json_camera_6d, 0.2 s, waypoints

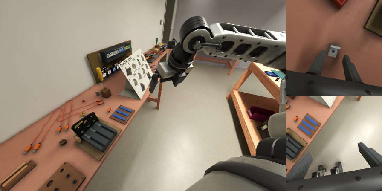R 88 -38 404, -15 49 86, 91 -26 31, 110. L -677 574 67, 5 62 78, 97 16 -18, 42. Base. Camera 542, 0 -77 -64
{"right": {"position": [0.088, -0.038, 0.404], "rotation": [-0.374, -0.831, 0.411, 0.915, -0.257, 0.312], "gripper": 0.110}, "left": {"position": [-0.677, 0.574, 0.067], "rotation": [0.234, -0.770, 0.593, 0.971, 0.156, -0.180], "gripper": 0.042}, "base": [0.000, 0.000, 0.000]}

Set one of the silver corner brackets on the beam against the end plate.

{"right": {"position": [0.088, -0.038, 0.404], "rotation": [-0.374, -0.831, 0.411, 0.914, -0.257, 0.312], "gripper": 0.110}, "left": {"position": [-0.677, 0.578, 0.077], "rotation": [0.259, -0.766, 0.588, 0.964, 0.173, -0.200], "gripper": 0.042}, "base": [0.000, 0.000, 0.000]}
